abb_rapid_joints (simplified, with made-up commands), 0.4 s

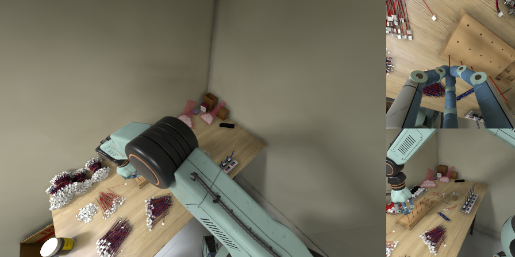R joints -53 52 77 -11 49 112, 345 480 115, 2 -4 -100, 62 -79 4, 0, tips 0 -9 147, 6 3 147, -5 3 146. Torso joints 288. Base. Camera 49 206 796, 65 -3 -76, -5 -100 0
MoveAbsJ [-53.5,51.5,77.3,-10.5,48.7,112.2], v10, fine, tool0;
g_MoveTo 0.0;
Set_thumb [0.0,-9.4,147.0];
Set_index [5.6,2.8,146.9];
Set_middle [-5.3,2.9,146.4];
Set_torso [287.7];
Set_base [0.0,0.0,0.0];

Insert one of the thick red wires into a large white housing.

MoveAbsJ [-53.6,50.3,77.5,-10.4,49.6,112.1], v20, fine, tool0;
Set_thumb [0.0,-3.8,143.8];
Set_index [-1.4,-0.4,142.3];
Set_middle [1.7,-0.4,141.7];
Set_base [0.1,-0.1,0.0];
